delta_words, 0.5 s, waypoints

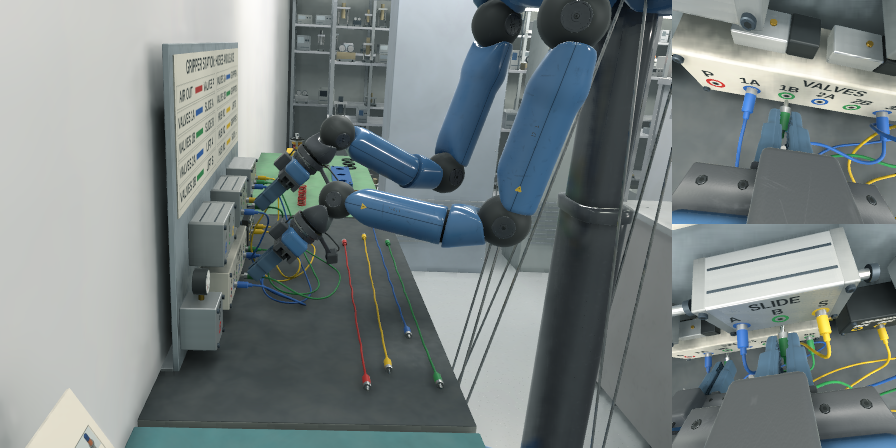R -145 344 1271, -70 71 -2, -3 -1 100, 11. L -141 456 1143, -71 70 -2, -3 -1 100, 11. Base. Camera 529, 1 29 96, 100 -5 0

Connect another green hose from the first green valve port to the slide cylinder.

R left 21 up 1 near 1 tipnear 1 close 11 L left 20 close 11 B500500500
